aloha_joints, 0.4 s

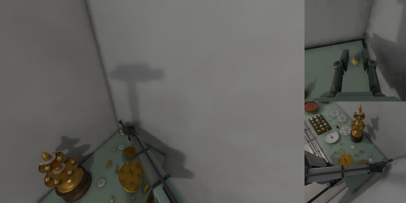R joints -61 78 177 177 29 -33 141, 464 866 69, 12 76 -64, 99 -15 0, 30. Torso joints 699. Base. Camera 31 216 909, 71 43 -56, 52 -85 0
[-1.062, 1.355, 0.177, 0.177, 0.508, -0.577, 2.464, 0.31, 0.699, 0.000, 0.000, 0.000]

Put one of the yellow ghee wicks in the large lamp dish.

[-1.060, 1.317, 0.177, 0.177, 0.564, -0.546, 2.404, 0.31, 0.699, 0.000, 0.000, 0.000]
